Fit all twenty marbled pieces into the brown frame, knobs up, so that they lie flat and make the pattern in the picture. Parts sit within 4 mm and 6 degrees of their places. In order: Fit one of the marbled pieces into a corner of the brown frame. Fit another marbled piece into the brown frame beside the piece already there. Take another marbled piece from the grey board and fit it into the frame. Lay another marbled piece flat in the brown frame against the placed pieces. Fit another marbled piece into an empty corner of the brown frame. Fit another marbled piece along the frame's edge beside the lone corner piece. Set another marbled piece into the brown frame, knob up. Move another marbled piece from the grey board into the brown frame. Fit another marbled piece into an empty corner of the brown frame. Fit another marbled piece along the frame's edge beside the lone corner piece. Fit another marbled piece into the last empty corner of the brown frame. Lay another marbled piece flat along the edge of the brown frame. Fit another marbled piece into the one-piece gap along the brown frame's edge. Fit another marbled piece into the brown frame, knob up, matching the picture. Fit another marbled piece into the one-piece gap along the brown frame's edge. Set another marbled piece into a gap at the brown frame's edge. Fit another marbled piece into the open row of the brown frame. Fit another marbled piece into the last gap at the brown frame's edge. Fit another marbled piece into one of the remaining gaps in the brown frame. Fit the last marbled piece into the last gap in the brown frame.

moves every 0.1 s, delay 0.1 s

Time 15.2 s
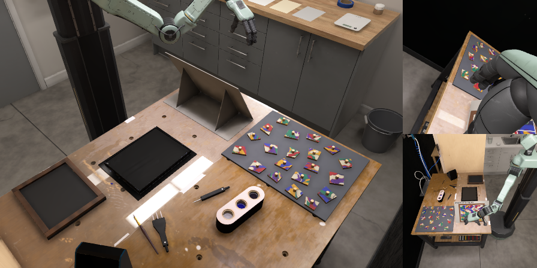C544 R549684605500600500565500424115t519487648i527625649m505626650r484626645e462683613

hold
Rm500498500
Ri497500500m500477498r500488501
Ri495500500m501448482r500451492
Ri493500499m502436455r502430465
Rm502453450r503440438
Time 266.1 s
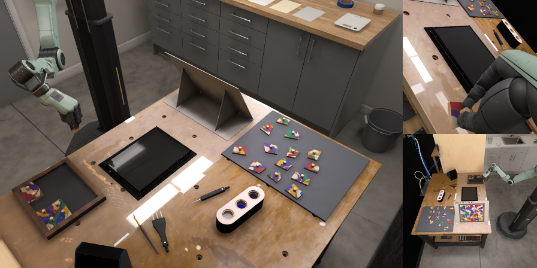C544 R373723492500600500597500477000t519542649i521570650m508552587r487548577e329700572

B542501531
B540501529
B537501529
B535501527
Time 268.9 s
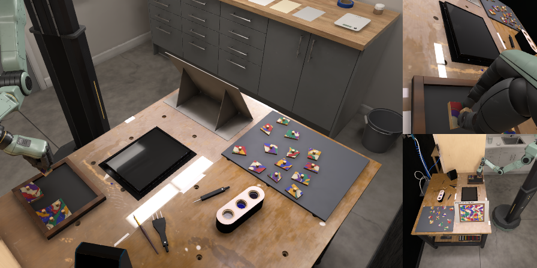C544 R349736446501600500598499519000t519542649i521570650m508552587r487548577e312693519

R483526495
R494522498
R500513500
hold
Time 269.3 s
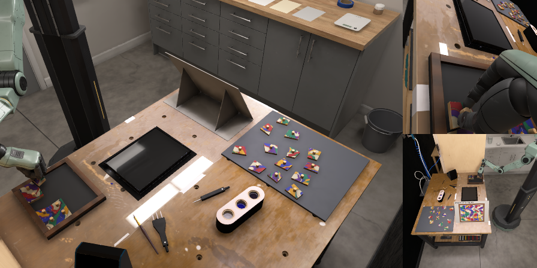C544 R344746445500600500598500521000t519542649i521570650m508552587r487548577e310693519

hold
hold
R500499500500500499500
R500500499500499498500
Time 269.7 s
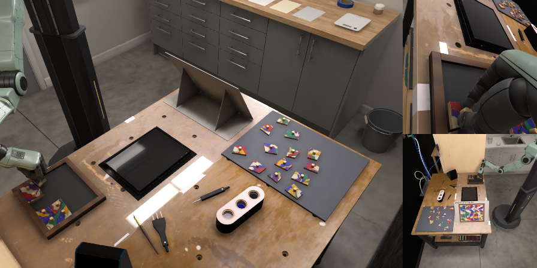C544 R345746445500600500598500521000t519542649i521570650m508552587r487548577e310693519

R500504499
R500508500
R498507500
R496505500
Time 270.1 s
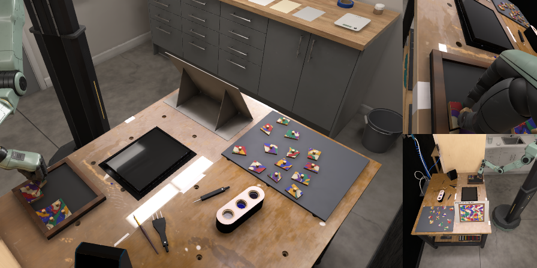C544 R344748444501600500598499522000t519542649i521570650m508552587r487548577e310693518

hold
R498501500
hold
hold
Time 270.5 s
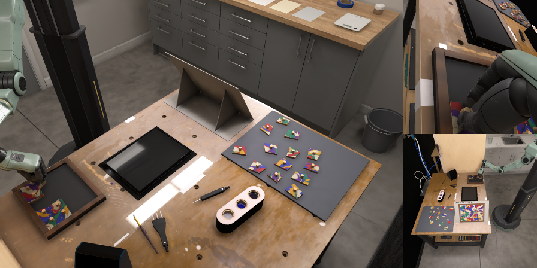C544 R343749444502600500598499522000t519542649i521570650m508552587r487548577e309693518

R500501500t499501500
Rt500501500i500499500
Rt500499500i500501500
hold
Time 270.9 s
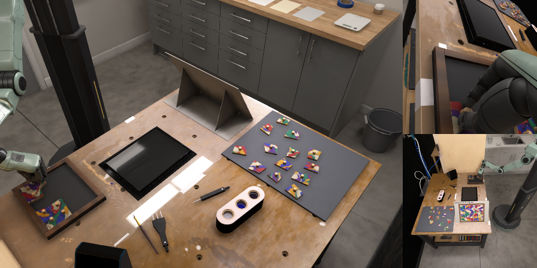C544 R344749444501600500598499522001t519542649i521571650m508552587r487548577e309693518

R500500500i500501500
Rt501498500i500502500
Rt500496500i499504500
R500498500t500493500i499507500m500500501r500500501
R500490500t500491500i499509500m500500502r500500502
R501481500
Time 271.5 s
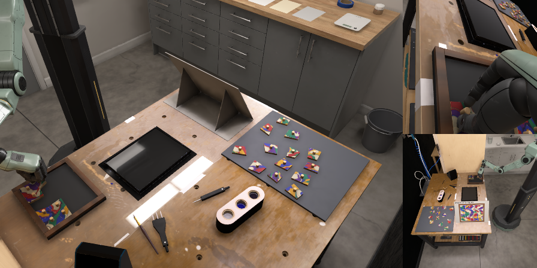C544 R343748444501600500598499522009t519536649i521576650m508552587r487548577e309693518

R506474501r500500502
R515470503500499500500m500500501
R532472506
R547476509501498500500
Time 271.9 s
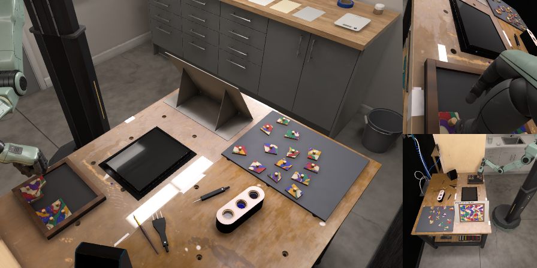C544 R348736445502600499597499522017t519531649i520581650m508552589r487548580e313692518

R555481512501497500500
R556485514500498500500
R555488517500498500500
R555489520500498500500
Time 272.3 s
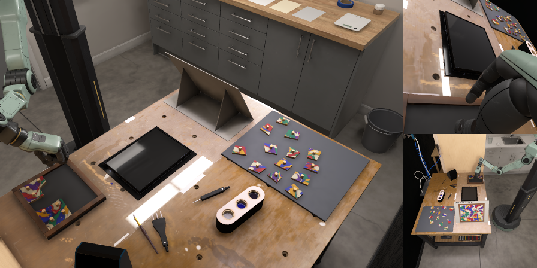C544 R373728451501600500597499525017t519531649i520582650m508552589r487548580e325691519

R554490522500498500500
R552492523500498500500
R542494520500498500500
R528496515
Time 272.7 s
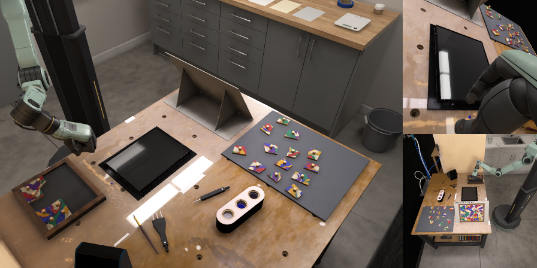C544 R396725460499600500596501529017t519531649i520582650m508552589r487548580e336690523

R513498508
R503500502
R499500499500500499500
hold
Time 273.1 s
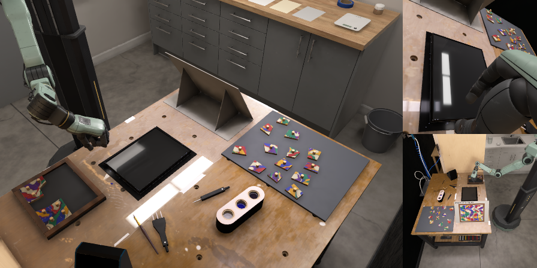C544 R402724463500600500596500529017t519531649i520582650m508552589r487548580e338690524

R500500500
B499500499
B496500497
B493500494
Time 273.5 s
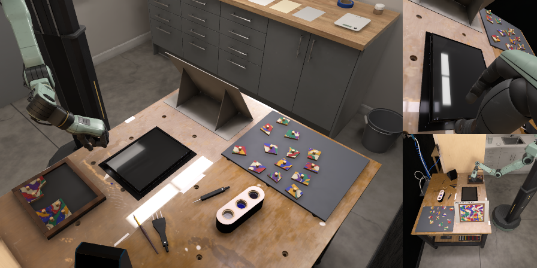C544 R402724463500600500596500529017t519531649i520582650m508552589r487548580e338690524

R500499501 B491500492
B488500490
B485500488
B482500486
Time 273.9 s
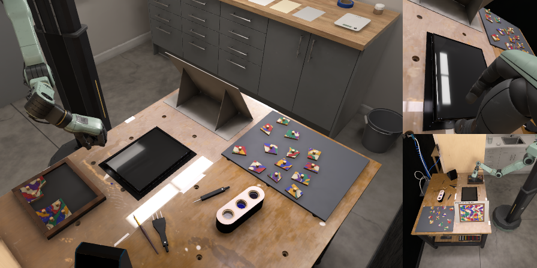C544 R399724465500600500596500526017t519531649i520582650m508552589r487548580e336690528

B480500484
B477500481
B475500479
R499500500 B472501477
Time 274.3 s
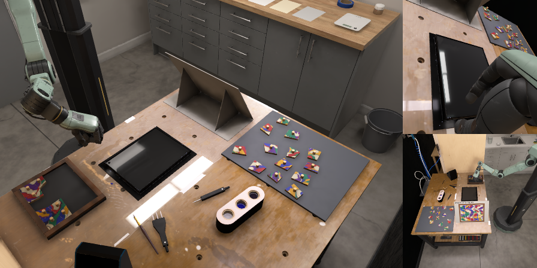C544 R394724470500600500598500521017t519531649i520582650m508552589r487548580e335690537

B470501475
B467501474
B465501473
B463501470
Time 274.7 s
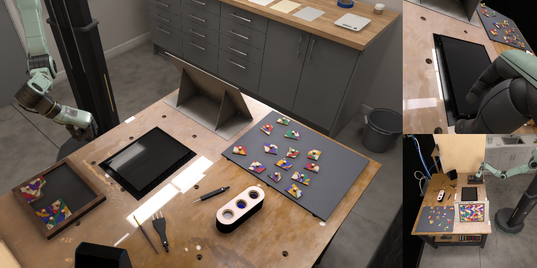C544 R386724477500600500599500513017t519531649i520582650m508552589r487548580e333690549

B460501468
B458501466
B456502464
B454502461
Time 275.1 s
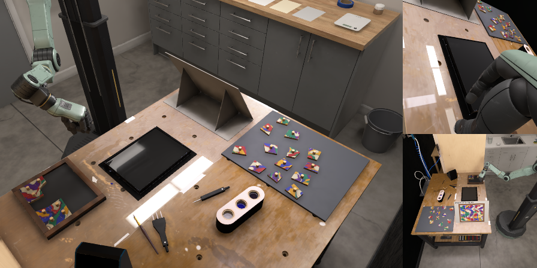C544 R378724487500600500600500503017t519531649i520582650m508552589r487548580e333690565

B452502462
B450502461
B448502458
B447502457
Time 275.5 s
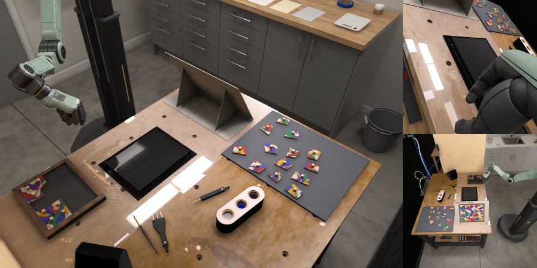C544 R370724500500600500600500490017t519531649i520582650m508552589r487548580e334690583

B446502455
B444503454
B442503452
R500499500 B441503453
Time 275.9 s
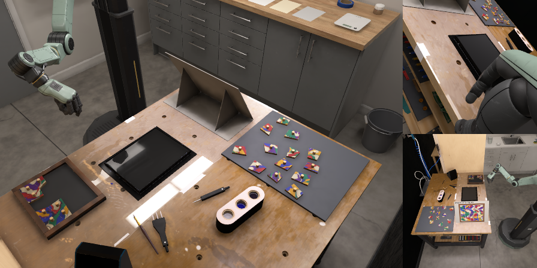C544 R361724517500600500597500476017t519531649i520582650m508552589r487548580e339690604

B439503452
R500500500 B438503451
B438503450
B437503449
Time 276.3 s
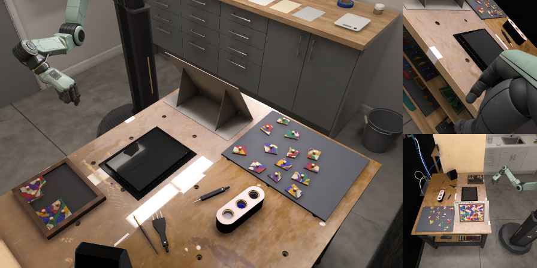C544 R356724536500600500592500461017t519531649i520582650m508552589r487548580e347690626

B436503448
B435504447
B434504446
B434504448
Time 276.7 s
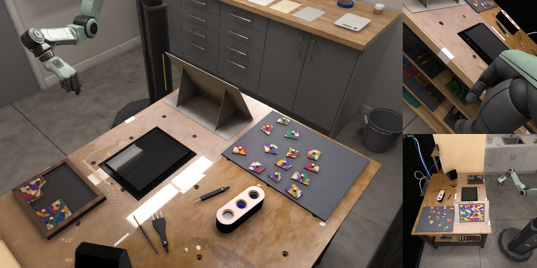C544 R353724557500600500584500446017t519531649i520582650m508552589r487548580e360690647

B434504448
B433504447
B433504447
B433504447
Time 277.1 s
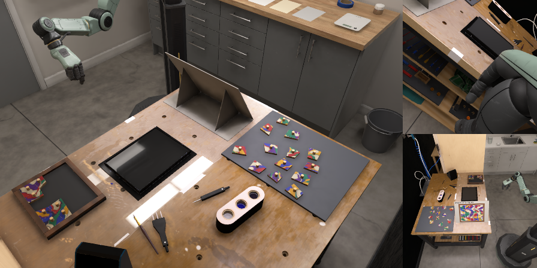C544 R354724578500600500574500433017t519531649i520582650m508552589r487548580e376690666

B433504447
B433504447
B434504448
B434503449
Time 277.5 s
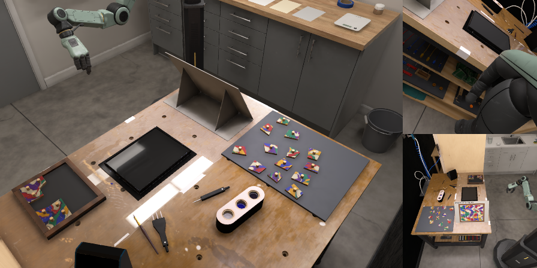C544 R359724600500600500561500421017t519531649i520582650m508552589r487548580e396690682

B435503450
B436503448
B436503449
B436503450
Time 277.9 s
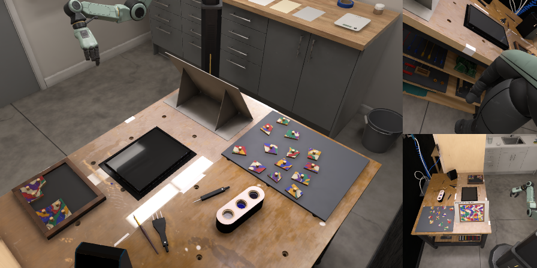C544 R367724619500600500547500412017t519531649i520582650m508552589r487548580e417690694

B438503451
B439503452
B440503453
B441503454
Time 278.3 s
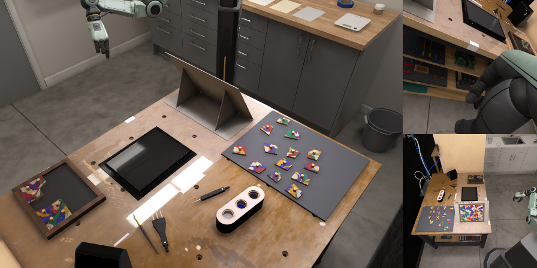C544 R378724636500600500532500405017t519531649i520582650m508552589r487548580e439690703

B443503455
B444503456
B445502458
B447502460
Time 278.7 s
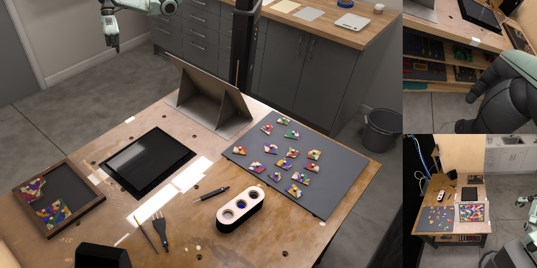C544 R390724650500600500518500402017t519531649i520582650m508552589r487548580e460690707

B449502460
R500500500 B451502462
B453502464
B455502465
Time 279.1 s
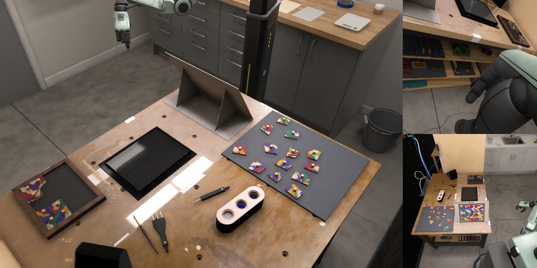C544 R403724661500600500505500400017t519531649i520582650m508552589r487548580e479690708

B456501467
B458501469
R500500499 B461501470
B464501471
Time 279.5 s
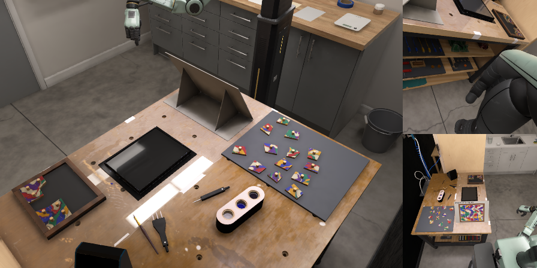C544 R414724668500600500494500400017t519531649i520582650m508552589r487548580e495690707

B466501473
B468501475
B470501478
B472500480
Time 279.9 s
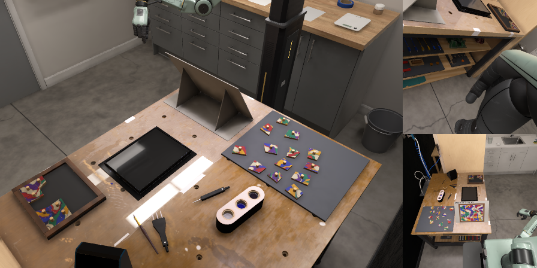C544 R424724674500600500485500401017t519531649i520582650m508552589r487548580e507690705

B475500482
R500500499 B478500482
B480500484
B483500486
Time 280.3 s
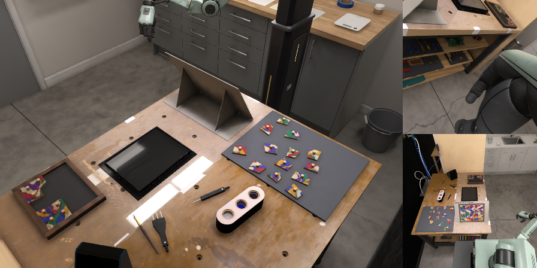C544 R431724676500600500479500402017t519531649i520582650m508552589r487548580e516691703

B486500487
B488500489
B490500491
B493500493
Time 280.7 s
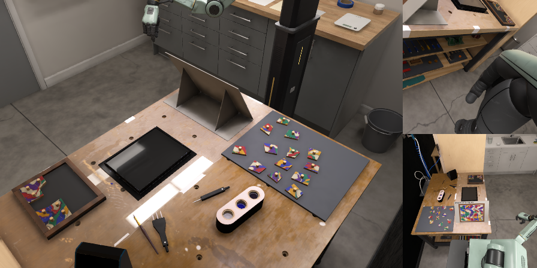C544 R435724677500600500476500403017t519531649i520582650m508552589r487548580e520691701

hold
B498500498
B491500502
B479500508
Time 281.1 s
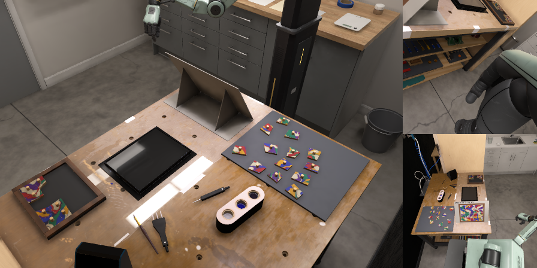C544 R436724678500600500475500403017t519531649i520582650m508552589r487548580e522690700

B466500515
B457499520
B451499523
R500500498 B448499523
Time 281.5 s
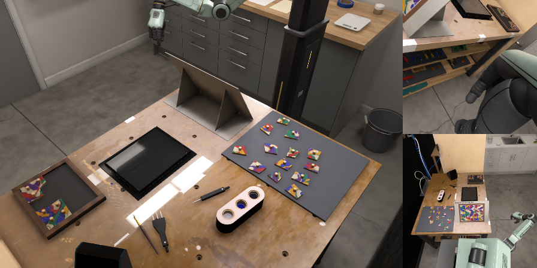C544 R448724658500600500480500402017t519531649i520582650m508552589r487548580e533690682

B449499522
B455499520
R500500502 B464499515
B475499510
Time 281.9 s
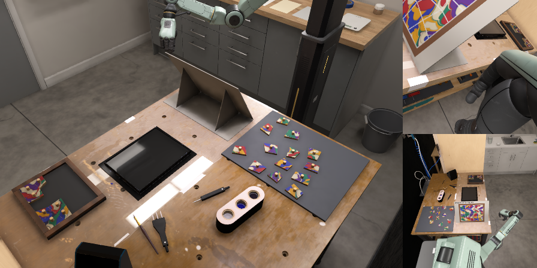C544 R465724632499600500486500401017t519531649i520582650m508552589r487548580e547690664

R498501503 B487499505
hold
hold
hold
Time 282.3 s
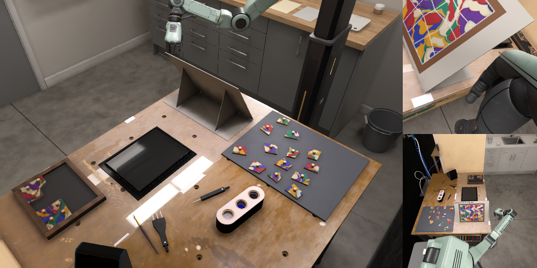C544 R468724627500600500488500401017t519531649i520582650m508552589r487548580e550690660

hold
hold
hold
hold
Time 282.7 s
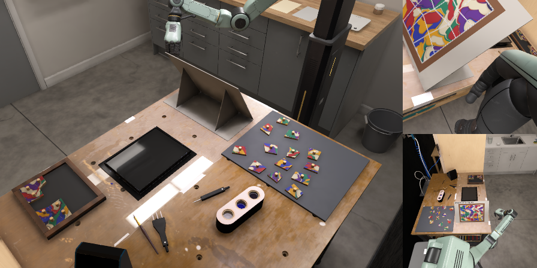C544 R468724627500600500487500401017t519531649i520582650m508552589r487548580e550690661

R508499490500498500500 B500500500
R519497476500496500500
R531496463500494500500
R540496454500493500500
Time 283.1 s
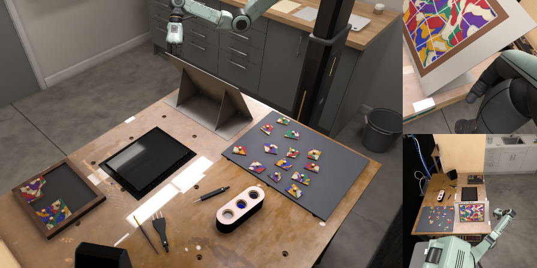C544 R474723620499600500491500400017t519531649i520582650m508552589r487548580e554694656

R544496452500492500500
R545497454500491499500
R546497455500491499500
R547497455500492499500
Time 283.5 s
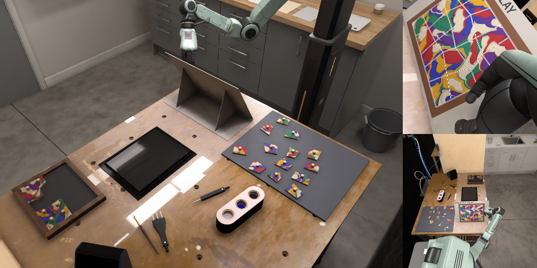C544 R493721599499600500504501400017t519531649i520582650m508552589r487548580e564701647

R548497455499492499500
R549498456499491499500
R549499457500491499500
R549499458500492499500
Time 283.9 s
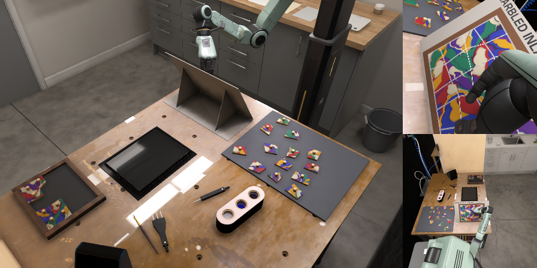C544 R515720579499600500517501401017t519531649i520582650m508552589r487548580e574706638

R549500458499492499500
R549501457499492499500
R548502456499492499500
R547504455499492499500
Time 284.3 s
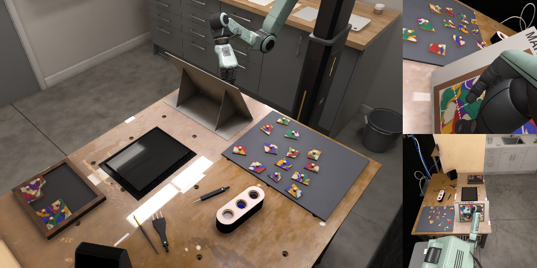C544 R537720560499600500529501404017t519531649i520582650m508552589r487548580e583708630

R546506455500492499500
R544506454500493499500
R543507452499493499500
R542508451499493500500
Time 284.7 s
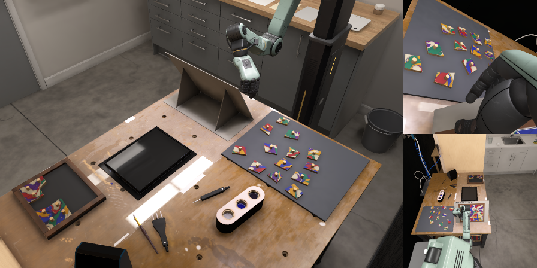C544 R558723539500600501540501408017t519531649i520582650m508552589r487548580e590706621

R540510450499493500500
R538512448498494500500
R536513448498495500500
R534514448499495500500
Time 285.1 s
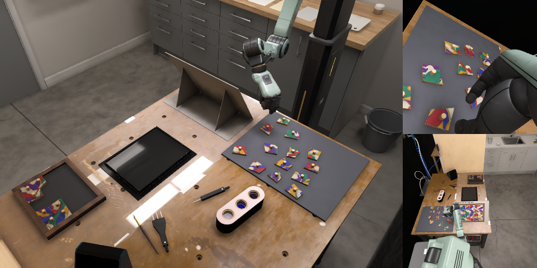C544 R575728517500600501549501413017t519531649i520582650m508552589r487548580e595701608

R531514449499495500500
R529515452498495500500
R524515457498496500500
R520515463498497500500
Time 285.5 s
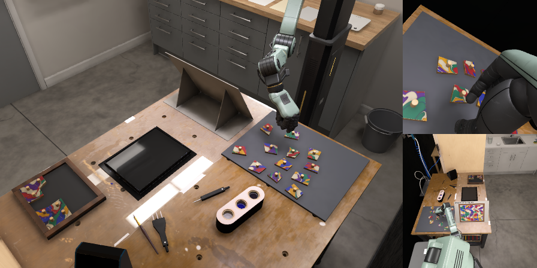C544 R590735495500600502556501417017t519531649i520582650m508552589r487548580e598691594

R516515469498498500500
R510518479498499500500
R504517489
R501510496
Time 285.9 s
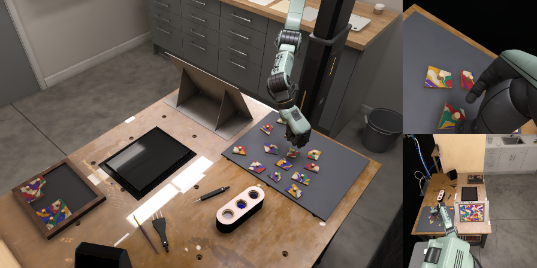C544 R596742483500600501559501419017t519531649i520582650m508552589r487548580e599683586

R499502499499500500500
R499500500
hold
R499502500t500503500i500497500
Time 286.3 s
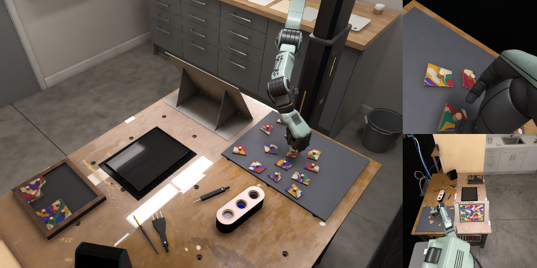C544 R596744482500600500559500419017t519531649i520582650m508552589r487548580e599682586

R499507499t500506500i500494500
R499511499
R500512500t500505500i500494500
R500511500499500501500t500504500i501494500
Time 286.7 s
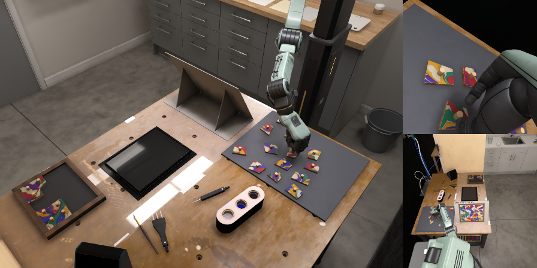C544 R596747482500600500559500419009t519536649i521576650m508552589r487548580e599681585

R500507500t500504500i501494500
R500504500500500500500t500504500i501494500
Rt500505500i501494500
Rt500505500i501494500
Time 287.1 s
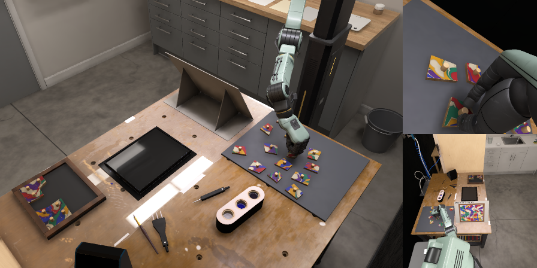C544 R596750482500600500559500419001t520541649i522570651m508552589r487548580e599681585

Rt500502499i500497499r500500499
Rm500500498r500500498
hold
R500498501m500500497r500500498
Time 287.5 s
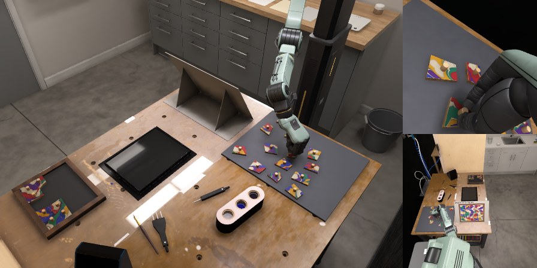C544 R596750482500600500559500419001t519541649i522568651m508552588r487548578e599681585

R500493501
R500487500
R500480500
R501479500
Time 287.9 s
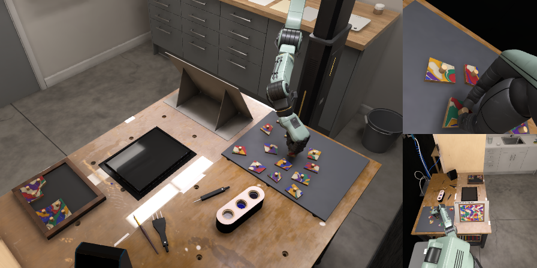C544 R596746482500600500559500419001t519541649i522568651m508552586r487548577e599682586

R501488500
R500497501
hold
hold
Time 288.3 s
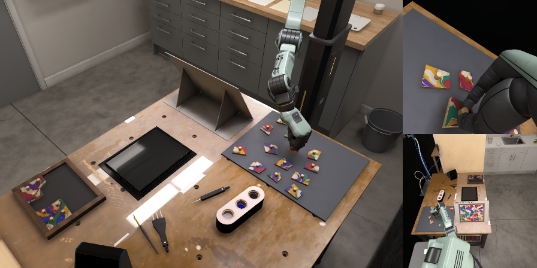C544 R596741482500600500559500419001t519541649i522568651m508552586r487548577e599683586

R498493506500502500500
R496486514500504500500
R493485521500506500500
R490486526500508500500
